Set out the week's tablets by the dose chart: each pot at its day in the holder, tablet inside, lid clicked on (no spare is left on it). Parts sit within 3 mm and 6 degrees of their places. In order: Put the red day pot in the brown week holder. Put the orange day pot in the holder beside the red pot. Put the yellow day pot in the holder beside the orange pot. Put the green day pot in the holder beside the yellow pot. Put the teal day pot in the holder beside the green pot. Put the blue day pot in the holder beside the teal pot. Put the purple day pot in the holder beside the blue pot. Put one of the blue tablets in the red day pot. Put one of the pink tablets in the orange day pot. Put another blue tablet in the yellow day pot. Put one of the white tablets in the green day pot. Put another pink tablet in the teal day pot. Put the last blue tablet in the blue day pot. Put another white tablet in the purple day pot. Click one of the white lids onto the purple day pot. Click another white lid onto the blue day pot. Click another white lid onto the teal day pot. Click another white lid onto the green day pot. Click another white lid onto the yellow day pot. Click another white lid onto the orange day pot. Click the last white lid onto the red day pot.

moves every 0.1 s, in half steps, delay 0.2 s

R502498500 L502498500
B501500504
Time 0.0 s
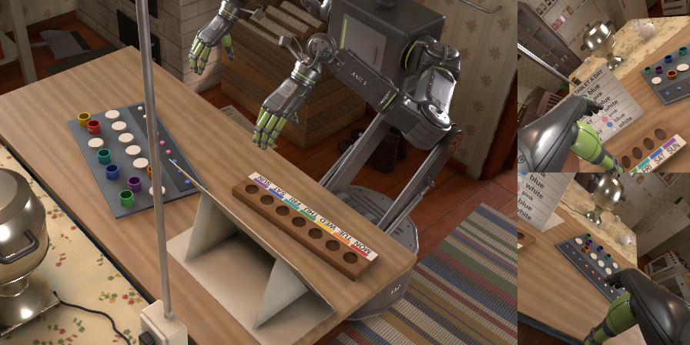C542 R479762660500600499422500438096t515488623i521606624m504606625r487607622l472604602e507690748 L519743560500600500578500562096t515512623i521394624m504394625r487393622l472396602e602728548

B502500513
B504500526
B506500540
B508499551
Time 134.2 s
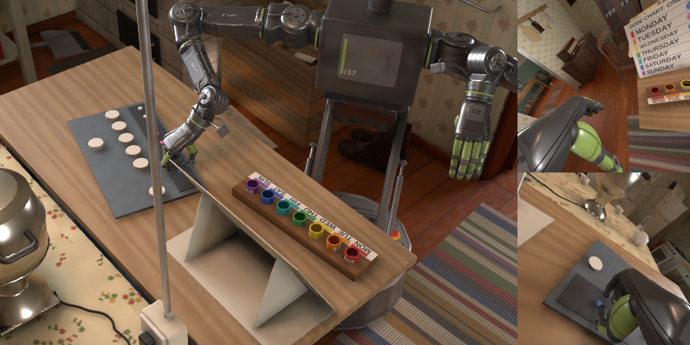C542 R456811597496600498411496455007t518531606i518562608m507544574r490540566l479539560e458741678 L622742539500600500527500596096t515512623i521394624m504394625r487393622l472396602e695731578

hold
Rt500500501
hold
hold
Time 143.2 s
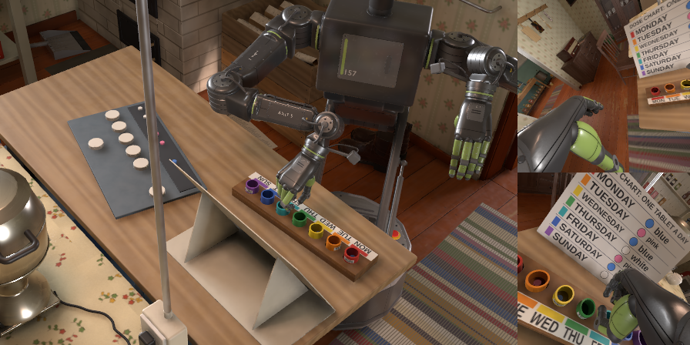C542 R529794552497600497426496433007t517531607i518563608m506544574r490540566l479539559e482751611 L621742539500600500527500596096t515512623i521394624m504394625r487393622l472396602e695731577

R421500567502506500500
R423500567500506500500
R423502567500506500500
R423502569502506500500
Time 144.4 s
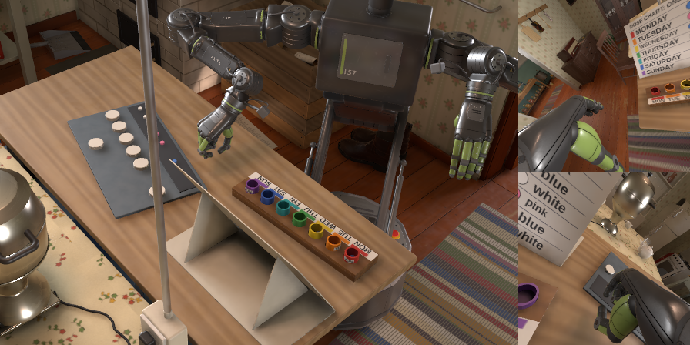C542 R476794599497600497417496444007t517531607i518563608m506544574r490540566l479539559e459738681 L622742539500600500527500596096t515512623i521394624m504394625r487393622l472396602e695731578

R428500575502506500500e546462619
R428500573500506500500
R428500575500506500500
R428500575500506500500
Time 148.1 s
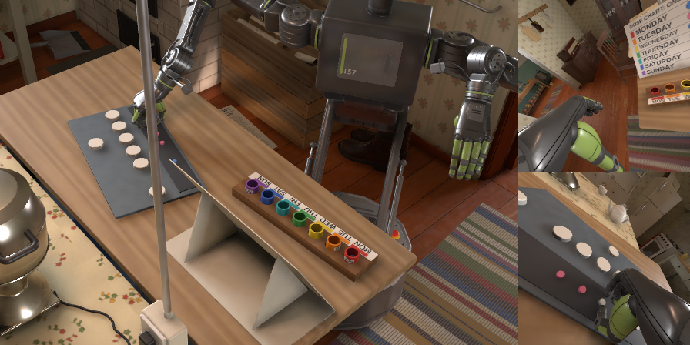C542 R429812648497600498411496455007t517531606i518563608m506544574r490540566l479539559e478726720 L622742539500600500527500596096t515512623i521394624m504394625r487393622l472396602e695731578

R503504497500500500500
hold
hold
R503498497
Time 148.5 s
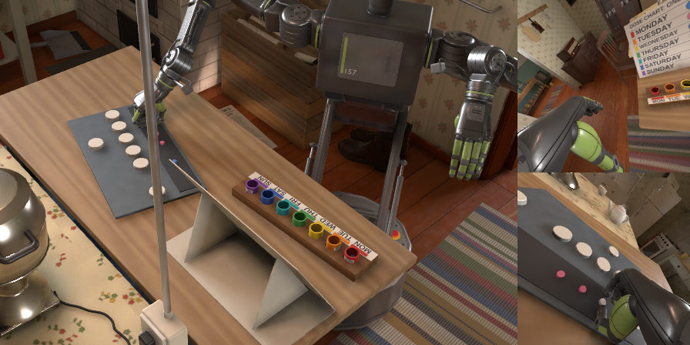C542 R429812648496600498411496455007t517531606i518563608m506544574r490540566l479539559e478726720 L622742539500600500527500596096t515512623i521394624m504394625r487393622l472396602e695731578

R505492497t501500501
hold
hold
hold
R500498498
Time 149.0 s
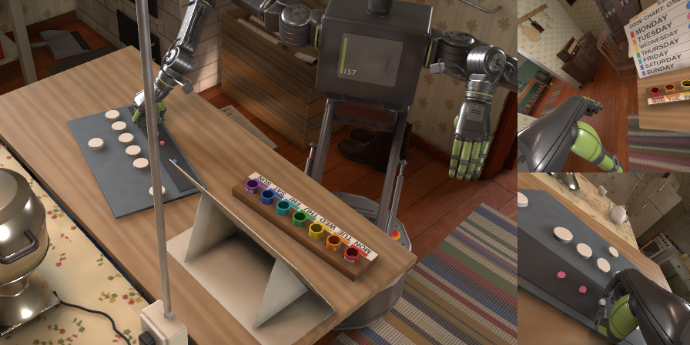C542 R430811648497600498411496455007t518531607i518563608m506544574r490540566l479539559e479726720 L622742539500600500527500596096t515512623i521394624m504394625r487393622l472396602e695731578

Rt500505500i501495500
hold
Ri501494500
Ri500494500
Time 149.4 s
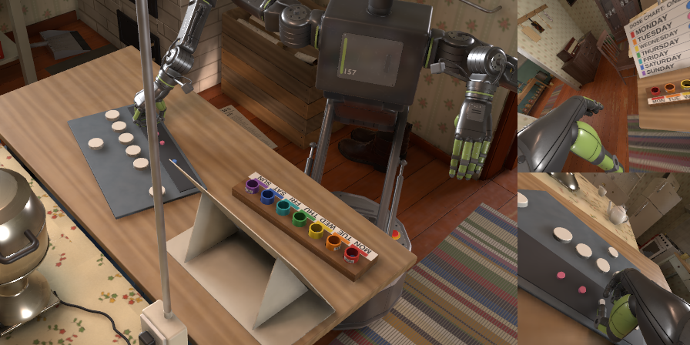C542 R430811648496600498411496455002t518535607i518559608m506544574r490540566l479539559e479725720 L622742539500600500527500596096t515512623i521394624m504394625r487393622l472396602e695731578

Rt500497499i500499499
Rt500500497i500497497m500500498r500500498l500500499
Rt500502498m500500497r500500497l500500497
Rt500503499i501496499m500500497
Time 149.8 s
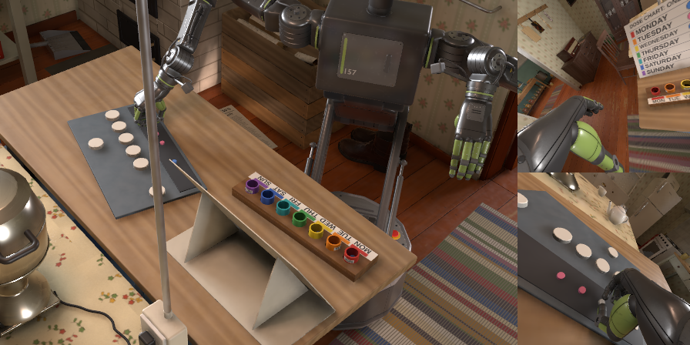C542 R430811648497600498411496455002t518534606i519557608m506544574r490540566l479539559e479725720 L622742539500600500527500596096t515512623i521394624m504394625r487393622l472396602e695731578

Rt500502500i500498500m500500497r500500497l501500497
Rt500502499m500500497r500500497l500501498
Ri500498499r500501498
Rt500503499i500497499
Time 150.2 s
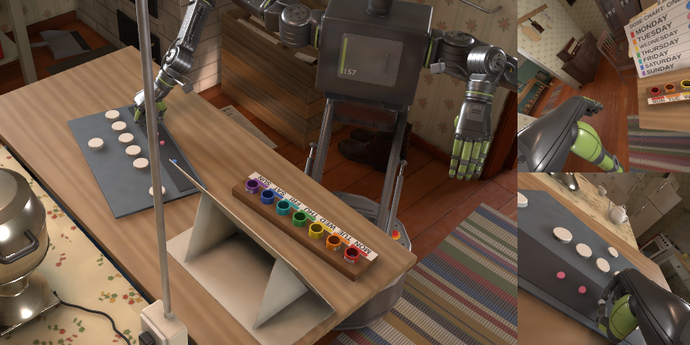C542 R430811648496600498411496455001t518534606i519556608m506544569r490540562l479539555e479725720 L622742539500600500527500596096t515512623i521394624m504394625r487393622l472396602e695731578

R503492497
R503484497
R503472497
R503460495
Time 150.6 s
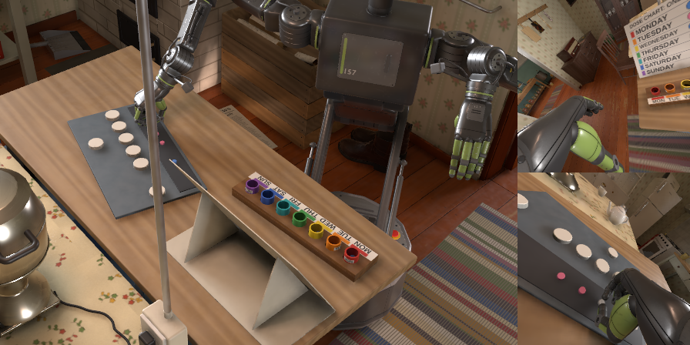C542 R430810648496600498411496455001t518534607i518556608m506544568r490541561l478540555e479725720 L622742539500600500527500596096t515512623i521394624m504394625r487393622l472396602e695731578

R515450481500498500500
R531446467500496500500e509490504
R551460445500494500500e498504500
R568476428500494500500
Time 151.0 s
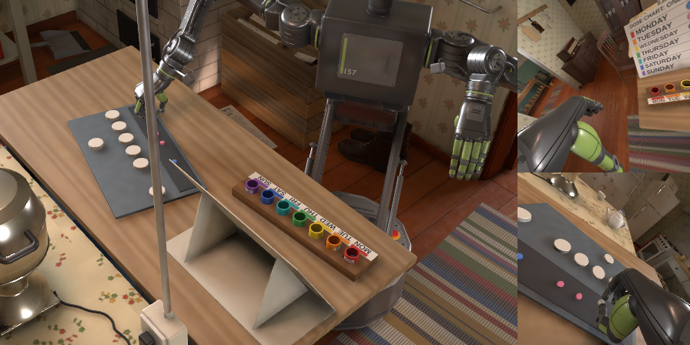C542 R433799644496600498411496454001t518534607i518556608m506544568r490541561l478540555e481721722 L622742539500600500527500596096t515512623i521394624m504394625r487393622l472396602e695731578

R574488420500494500500
R574496418500492500500
R574500420502492500500
R576498420500492500500
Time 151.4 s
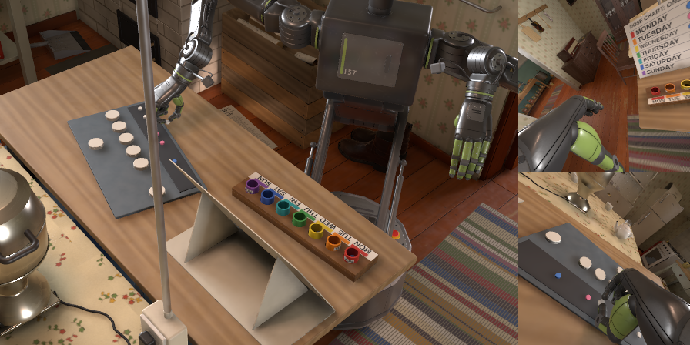C542 R448796628496600498414496449001t518534607i518556608m506544568r490541561l478540555e474725714 L622742539500600500527500596096t515512623i521394624m504394625r487393622l472396602e695731578

R576498420500494500500i501496498m500500499r500500499
R575498422500494500500t501504498l500500499
R577498423500492498500m500500498r499501498
R577498423500492498500l500501499
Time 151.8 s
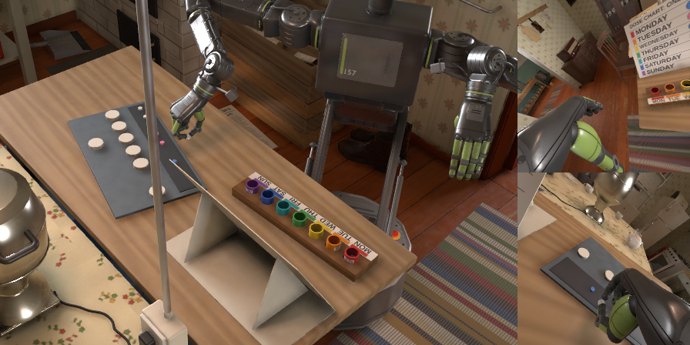C542 R464796611496600497417496445001t518534607i519556608m506544568r490541560l478540555e463732696 L622742539500600500527500596096t515512623i521394624m504394625r487393622l472396602e695731578

R579498423500494500500
R579500423500494500500
R579500423500494500500t500504499l501500500e495524389
R581498425500492500500t500503499
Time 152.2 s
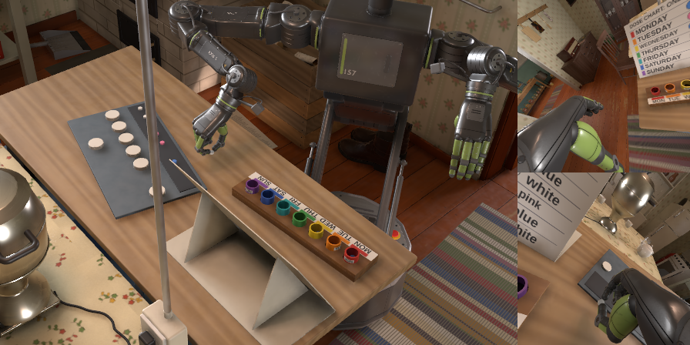C542 R482795595497600497420496441001t518534607i519556608m506544566r490542559l478541554e458741671 L622742539500600500527500596096t515512623i521394624m504394625r487393622l472396602e695731578

R581498425500492502500m500500501r500500501
R580500427502494500500l500499501
R580498427500494500500
R581498425500492500500
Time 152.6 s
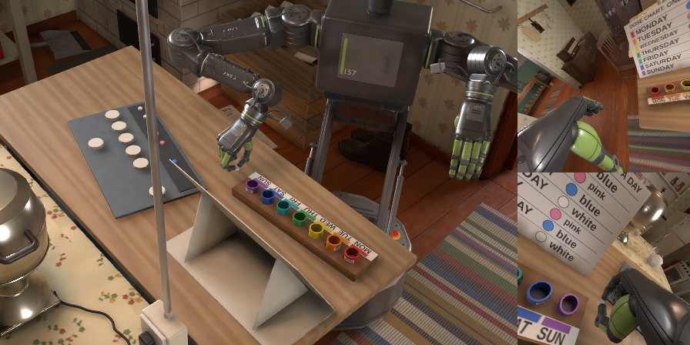C542 R499795579497600498423496437001t518534607i519556608m506544567r490542560l478541554e462746644 L622742539500600500527500596096t515512623i521394624m504394625r487393622l472396602e695731578

R583498426500492500500e545510410
R582500428500494500500e553504414
R582500428500494500500e557504422
R582498430498492500500e559502430
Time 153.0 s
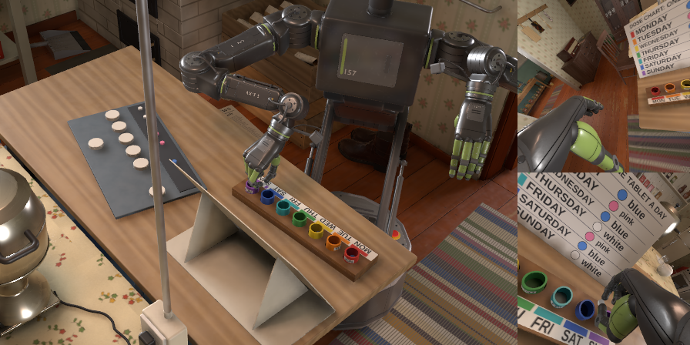C542 R517794563497600498426496433001t518534607i519556608m506544567r490542560l478540555e473749621 L622742539500600500527500596096t515512623i521394624m504394625r487393622l472396602e695731578

R571500440
R558500449500496500500
R543498461
R529500474
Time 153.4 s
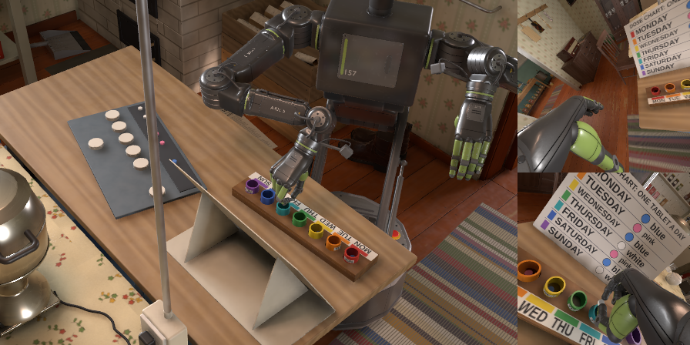C542 R532794550497600498429496430001t518534607i519556608m506544567r490542560l478540555e486750607 L622742539500600500527500596096t515512623i521394624m504394625r487393622l472396602e695731578

R514500487
hold
hold
hold
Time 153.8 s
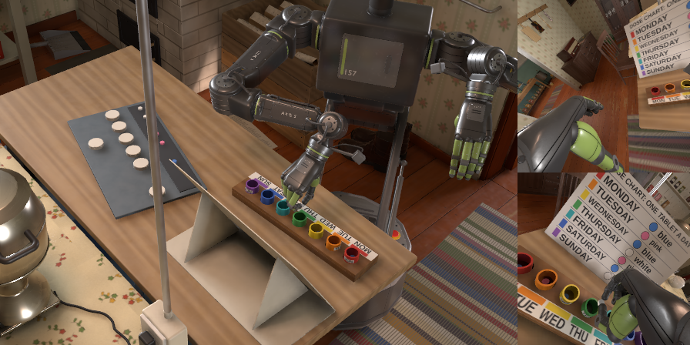C542 R536794547497600498429496429001t518534607i519556608m506544567r490542560l478540555e490750604 L622742539500600500527500596096t515512623i521394624m504394625r487393622l472396602e695731577

hold
hold
R501504496
hold
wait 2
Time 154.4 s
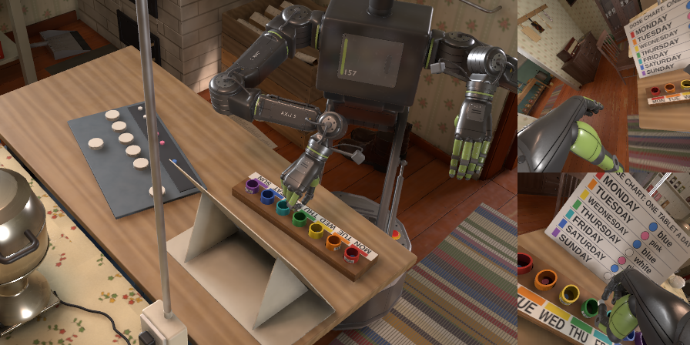C542 R536794547497600497429496429001t518534607i519556608m506544567r490542560l478540555e490750604 L622742539500600500527500596096t515512623i521394624m504394625r487393622l472396602e695731578

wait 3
R500520498
R500536498
R500538498
R500530498
R502520499e495502505
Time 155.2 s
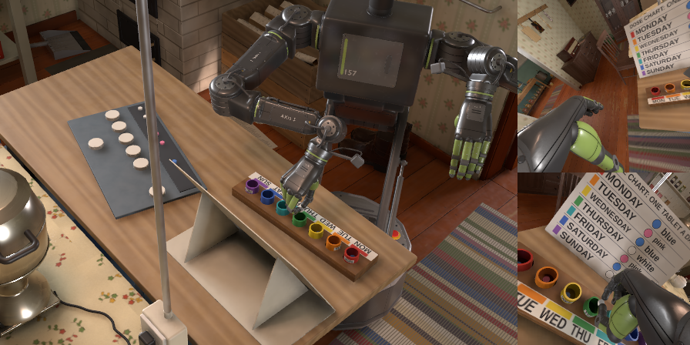C542 R536799547497600498429496429001t518534607i519556608m506544567r490542560l478540555e490753605 L622742539500600500527500596096t515512623i521394624m504394625r487393622l472396602e695731578

R503512497
hold
hold
R500502498
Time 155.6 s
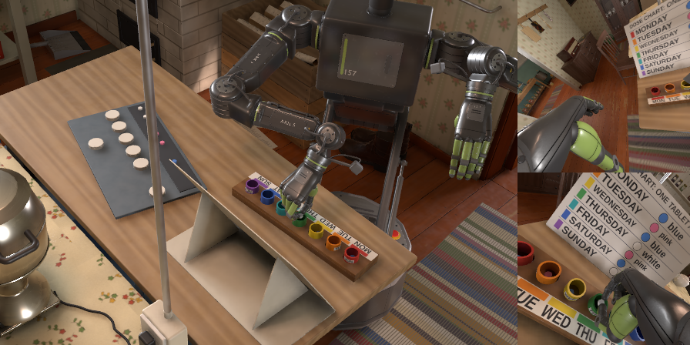C542 R536802547497600497429496429001t518534607i519556608m506544567r490542560l478540555e490754605 L622742539500600500527500596096t515512623i521394624m504394625r487393622l472396602e695731578

hold
Ri500498499m500500501
Rt500501500i500499500m500500501
Rt500499500i500501500m500500499
Rt500496501i500503500m500500499
Rt500494501i500505500
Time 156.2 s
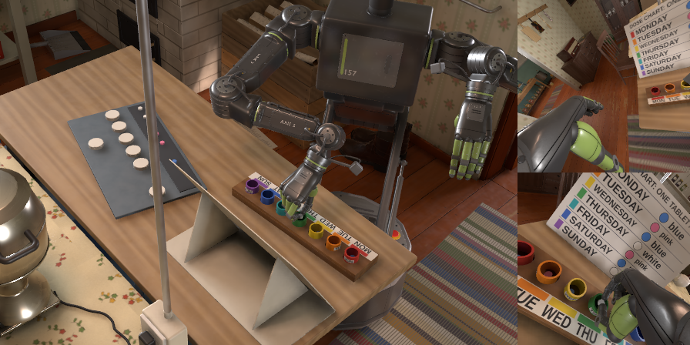C542 R536803547497600497429496429001t518534607i519556609m506544568r490542560l478540555e490754605 L622742539500600500527500596096t515512623i521394624m504394625r487393622l472396602e695731578

Rt500498500i499506500m500500503r500500502l500500502
Rt500501499m500500505r500498503l501499503
Rm500500506r500499504l501499504
R500500498i500500499r500499503
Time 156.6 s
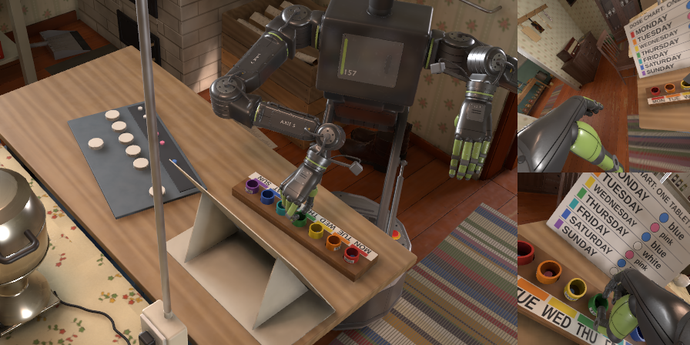C542 R536803547497600497429496429008t518530608i518562609m506543569r490542561l478540556e490754605 L622742539500600500527500596096t515512623i521394624m504394625r487393622l472396602e695731578

R500492498
R500482498m500500501r500500502
R498470500
R492464506500502500500m500500501
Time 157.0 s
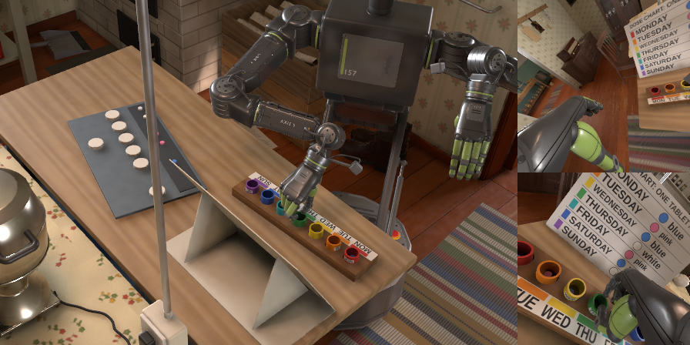C542 R536801547497600497429496429007t518531607i518562608m506543573r490540565l479539559e490753605 L622742539500600500527500596096t515512623i521394624m504394625r487393622l472396602e695731578

R472472522500504500500
R451484539500506500500
R433494553500506500500e435490560
R425500561502506500500e430488573
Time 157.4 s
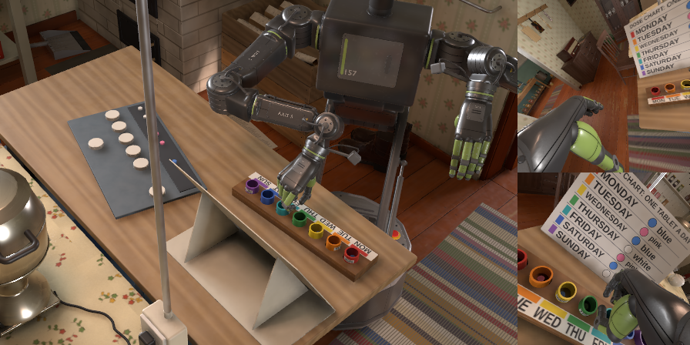C542 R531795551497600497428496431007t518532607i518562608m506543574r490540566l479539559e484750609 L622742539500600500527500596096t515512623i521394624m504394625r487393622l472396602e695731578

R420500564502508500500e429490585
R419500566500508500500e435492595
R419502566502508500500e442490599
R420500564502508500500e446484606
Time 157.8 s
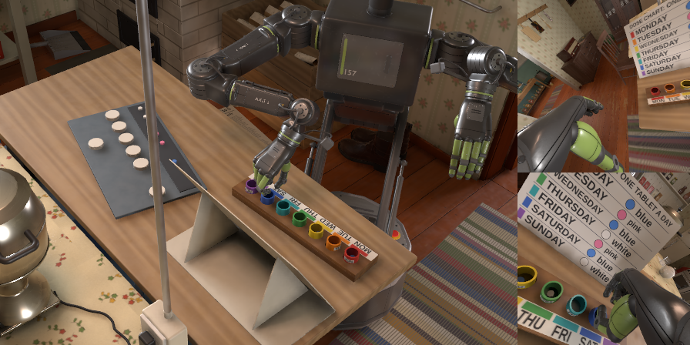C542 R514794565497600497424496435007t518532607i518562608m506543574r490540566l479539559e470748626 L622742539500600500527500596096t515512623i521394624m504394625r487393622l472396602e695731578

R422500565502508500500e453480612
R422500565500508500500
R420502564500508500500
R420500564502508500500
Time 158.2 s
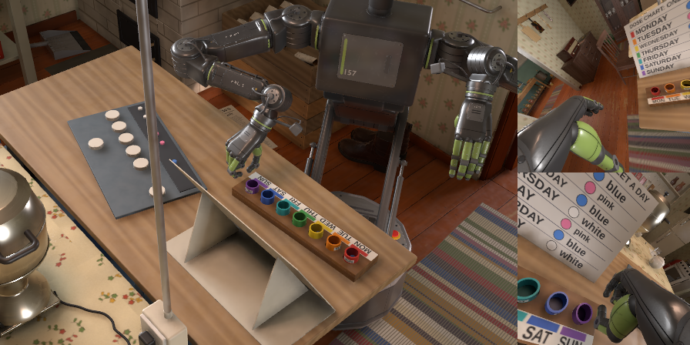C542 R496794580497600497420496440007t518532607i518562608m506543574r490540566l479539559e460745649 L622742539500600500527500596096t515512623i521394624m504394625r487393622l472396602e695731578

R420500564502508500500
R420500564500508500500
R420500564500508500500
R420500564500508500500
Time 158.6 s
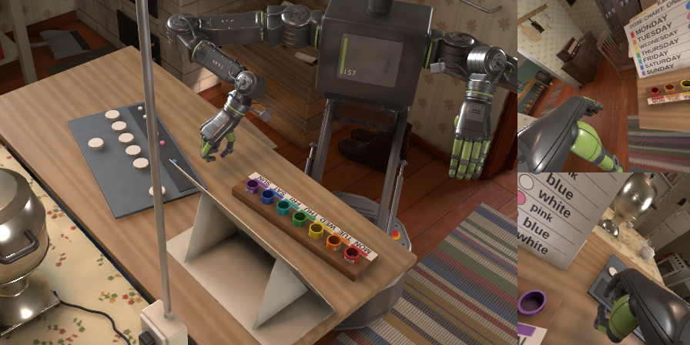C542 R478794595497600498417496444007t518532607i518562608m506543574r490540566l479539559e458739675 L622742539500600500527500596096t515512623i521394624m504394625r487393622l472396602e695731578

R420500564501508502500
R420500564501508502500
R422500565500508500500e542472595
R422500565500508500500
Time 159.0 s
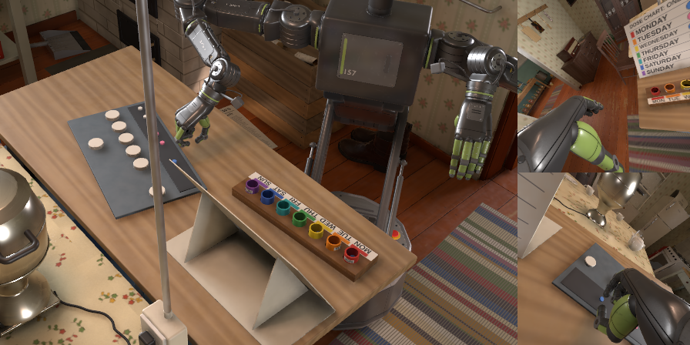C542 R460794610496600498414496449007t518532607i518562608m506543574r490540566l479539559e463732697 L622742539500600500527500596096t515512623i521394624m504394625r487393622l472396602e695731578

R430508557500508500500
R443518545500506500500
R464530528
R482536514
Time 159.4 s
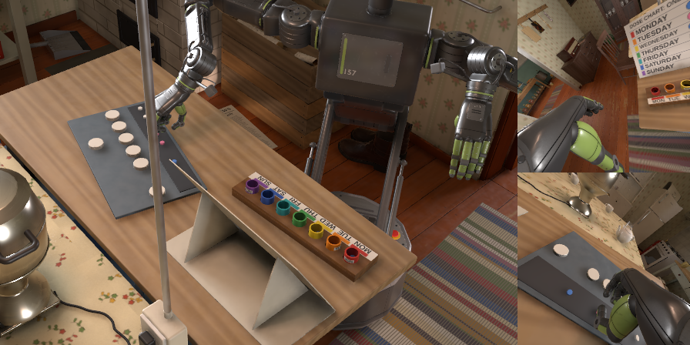C542 R444796624496600498411496454007t518532607i518562608m506543574r490540566l479539559e470727709 L622742539500600500527500596096t515512623i521394624m504394625r487393622l472396602e695731578

R493532504502502500500
R500522500
hold
R503502497
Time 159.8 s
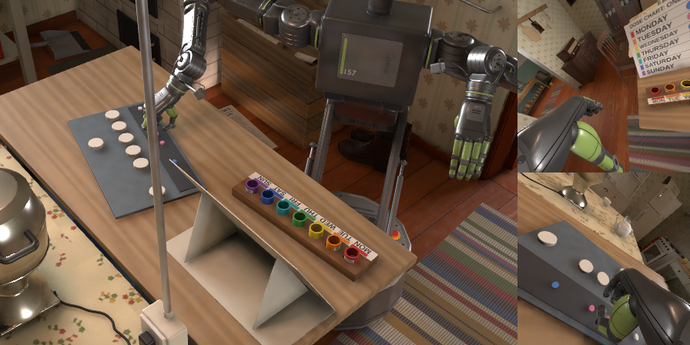C542 R440802627496600499411496456007t518532607i518562608m506543574r490540566l479539559e470727709 L622742539500600500527500596096t515512623i521394624m504394625r487393622l472396602e695731578

hold
hold
hold
hold
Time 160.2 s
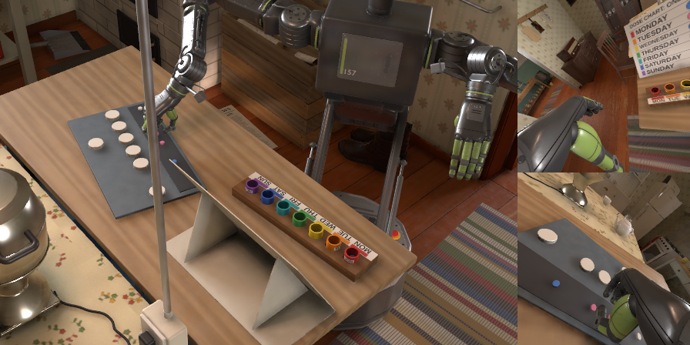C542 R440803627496600499410496456007t518532607i518562608m506543574r490540566l479539559e470727709 L622742539500600500527500596096t515512623i521394624m504394625r487393622l472396602e695731578

R500498498
hold
R501498496
hold
hold
R500500498
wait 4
R504520499
R506538500
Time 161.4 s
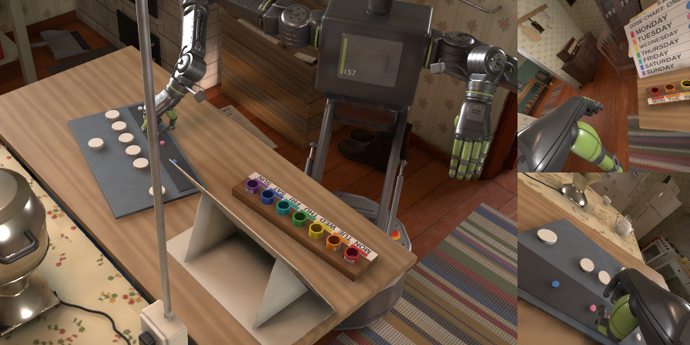C542 R440803627496600499410496456007t518532607i518562608m506543574r490540566l479539559e470727709 L622742539500600500527500596096t515512623i521394624m504394625r487393622l472396602e695731578

R506540500
R504534499
R502522499
R502510499
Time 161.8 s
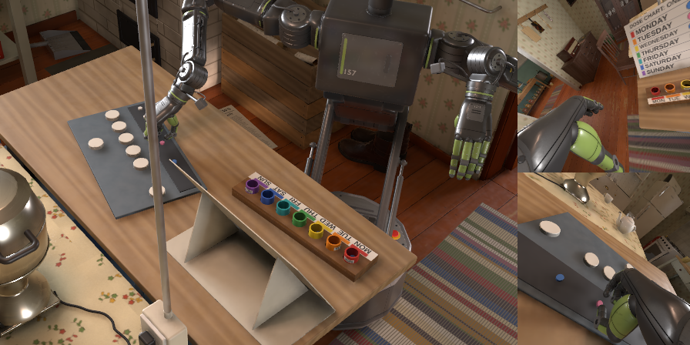C542 R440811627496600499410496456007t518532607i518562608m506543574r490540566l479539559e468729706 L622742539500600500527500596096t515512623i521394624m504394625r487393622l472396602e695731578

R503504497
hold
hold
R500498498
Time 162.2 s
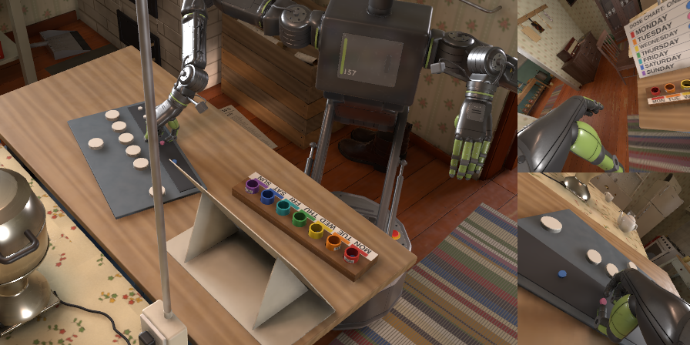C542 R441812627496600499410496456006t518532606i518562608m506543574r490540566l479539559e468729706 L622742539500600500527500596096t515512623i521394624m504394625r487393622l472396602e695731578

R500494498
hold
R501496496
hold
hold
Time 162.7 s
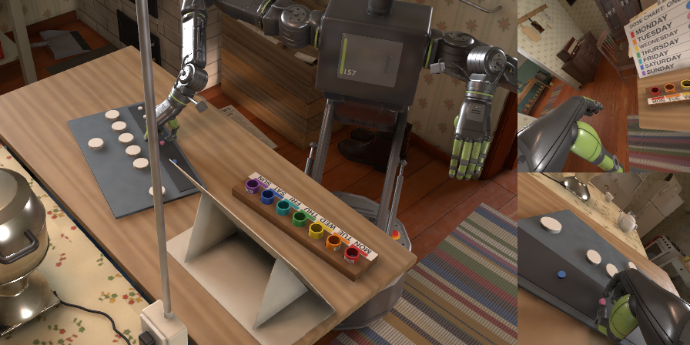C542 R440812627496600499410496456006t518532607i518562608m506543574r490540566l479539559e468729706 L622742539500600500527500596096t515512623i521394624m504394625r487393622l472396602e695731578

Rt500505500i501495500
R500500498
Ri500495500
Ri500495500
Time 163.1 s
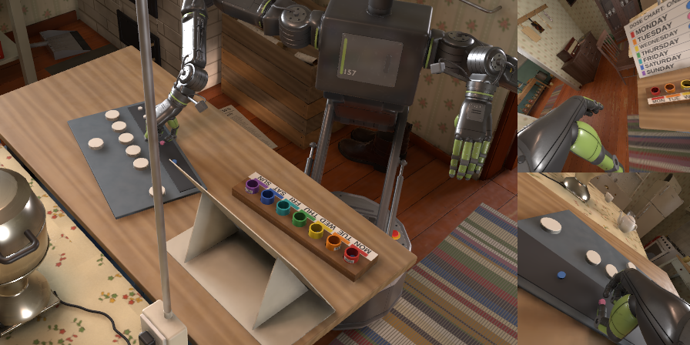C542 R440811627496600499410496456001t518535607i519559608m506543574r490540566l479539559e468729706 L622742539500600500527500596096t515512623i521394624m504394625r487393622l472396602e695731578

Rt500499499i500498499m500500499
R502502499500500500500t500501498i501497498m500500497r500500497l500501498
Rl501500497
Rt500504499i500497499m500500497r500500497l501500497
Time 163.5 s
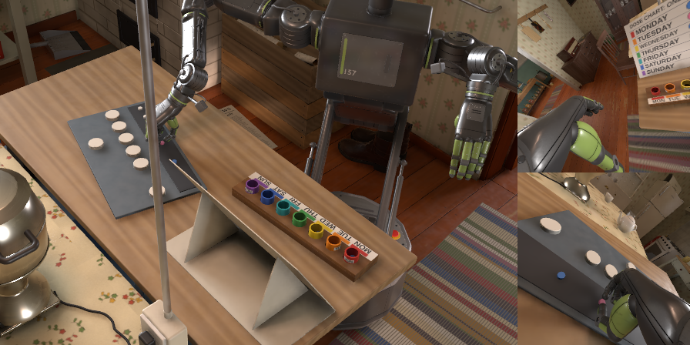C542 R440811627496600498410496456001t518534606i519557608m506543573r490540565l479539559e468729706 L622742539500600500527500596096t515512623i521394624m504394625r487393622l472396602e695731578

Rt500504499m500500497r500500497l501500498
Rm500500497l500500498
R500500498m500500497r500500497l500501498
hold
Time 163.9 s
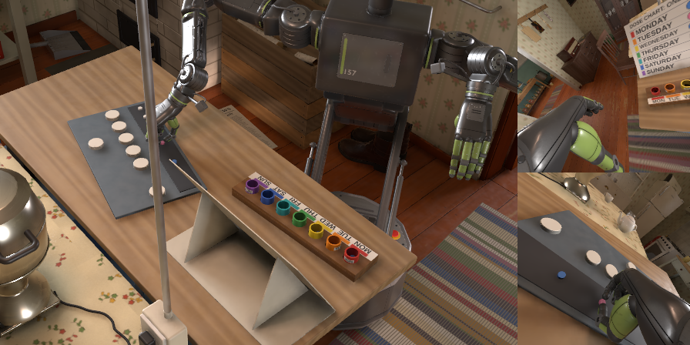C542 R440811627496600498410496456001t517535606i518557608m507543569r490540561l479539555e468729706 L622742539500600500527500596096t515512623i521394624m504394625r487393622l472396602e695731578

R500494498i501496498m500501498r500501498l500501499
R501484496
R503470497e512500517
R506460493500498500500t500502499i500497499r500501500
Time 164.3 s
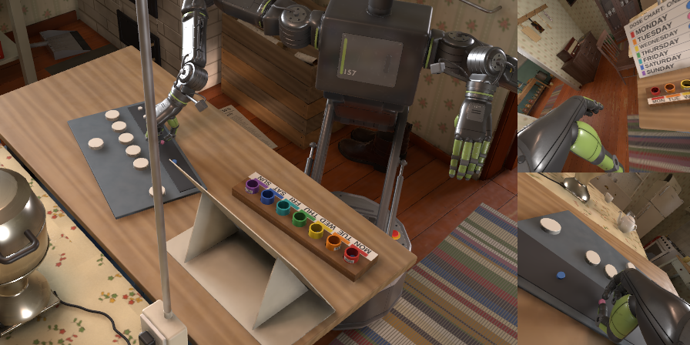C542 R440810627496600498410496456001t517535607i519557608m507544566r490541559l478541554e469728707 L622742539500600500527500596096t515512623i521394624m504394625r487393622l472396602e695731578

R518450484500496500500m500500501
R532448471500494500500r500500501l501500501
R555460452500492500500
R574474436500492500500
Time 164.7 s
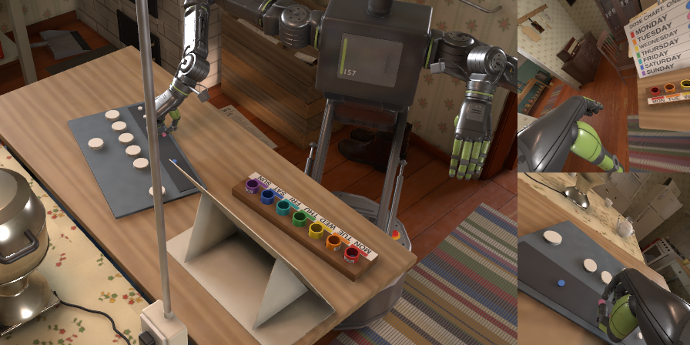C542 R444800624496600498412496453001t517535607i518557608m507544567r490542559l479541554e470728709 L622742539500600500527500596096t515512623i521394624m504394625r487393622l472396602e695731578

R582488430500492500500
R582496428500490500500
R584498428502490500500
R586498431502490500500
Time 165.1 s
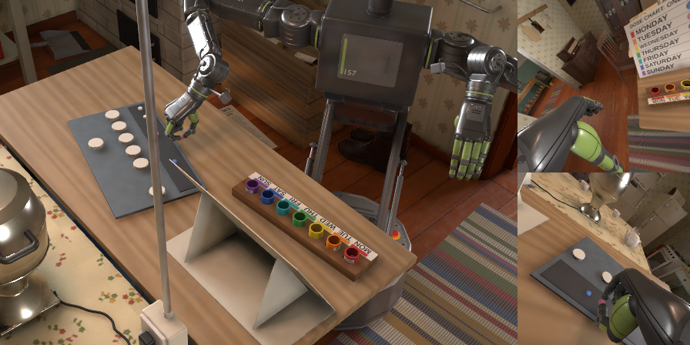C542 R461796610496600497415495448001t517535607i518557608m507544567r490541560l479541554e463733695 L622742539500600500527500596096t515512623i521394624m504394625r487393622l472396602e695731578

R584498430500492498500
R584498428500492498500
R584498428500490500500t501503498i501496498e496522394
R584498428500490500500i501497498
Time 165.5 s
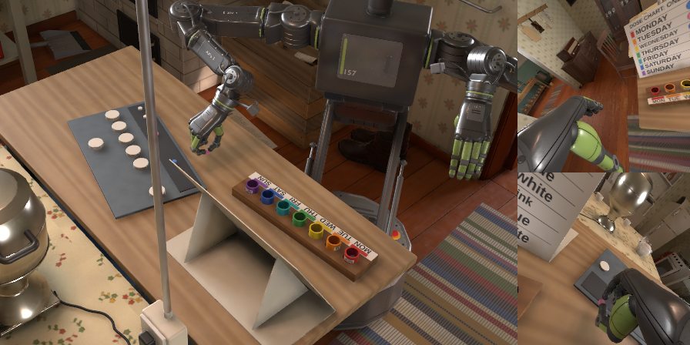C542 R479796595497600498419496442001t517535607i518557608m507544567r490541560l479541554e458741672 L622742539500600500527500596096t515512623i521394624m504394625r487393622l472396602e695731578

R582496430500490500500t501503499
R584498430500490500500t500503499m500499501
R584498430500492500500
R584498430500492500500e537510402
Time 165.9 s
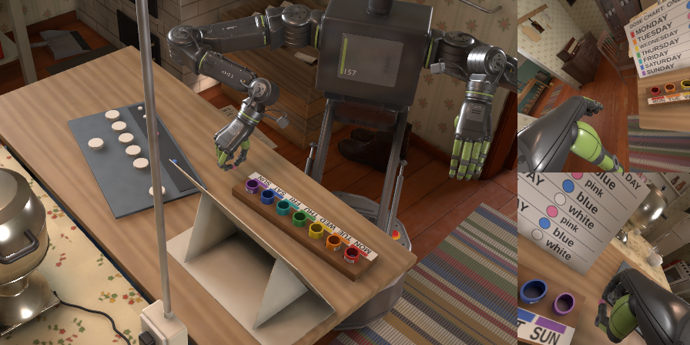C542 R497795580497600498423496436001t518534607i519557608m507544567r490541560l479541554e461746646 L622742539500600500527500596096t515512623i521394624m504394625r487393622l472396602e695731578

R584498430498492500500
R581498432498490500500
R573498438500492500500
R560500449500494500500
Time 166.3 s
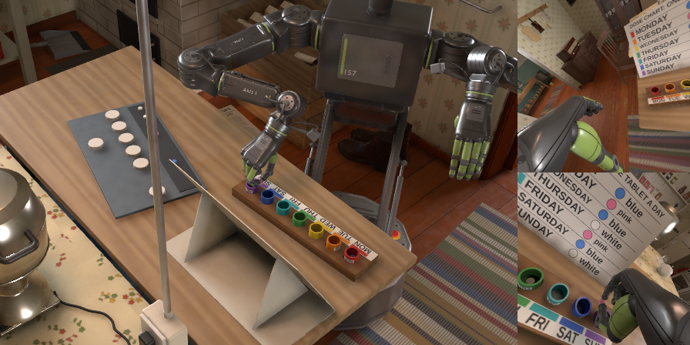C542 R515794565497600497428496431001t518534607i519557608m507543568r490541560l479541554e471748624 L622742539500600500527500596096t515512623i521394624m504394625r487393622l472396602e695731578

R542500463
R527500476
R514500487
R506502493
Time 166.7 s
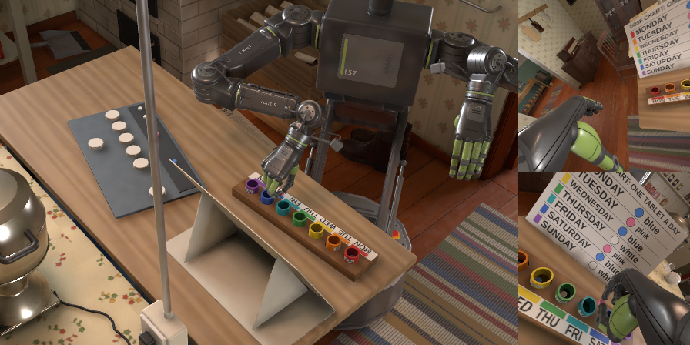C542 R525794557497600497429496429001t518534607i519557608m507543568r490541560l479541554e479750614 L622742539500600500527500596096t515512623i521394624m504394625r487393622l472396602e695731578

hold
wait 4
R500502498
hold
hold
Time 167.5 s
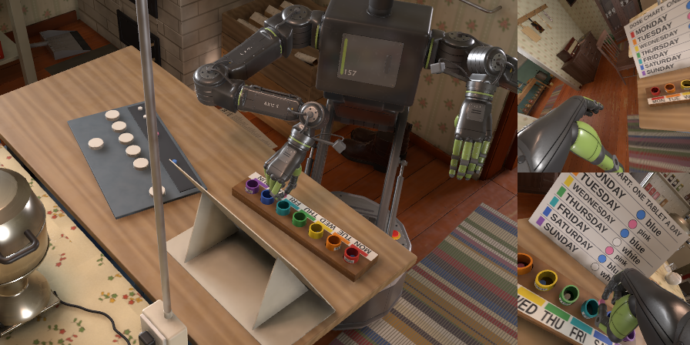C542 R526794557497600497429496429001t518534607i519557608m507543568r490541560l479541554e479750614 L622742539500600500527500596096t515512623i521394624m504394625r487393622l472396602e695731578

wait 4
R502518499e494500507
R502536499
R500538498
R500530498
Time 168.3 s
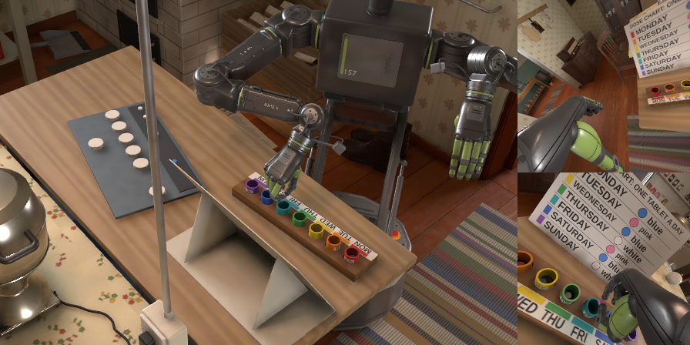C542 R526798557497600497429496429001t518534607i519557608m507543568r490541560l479541554e479751614 L622742539500600500527500596096t515512623i521394624m504394625r487393622l472396602e695731578

R502520499
R503510497
R501504496
hold
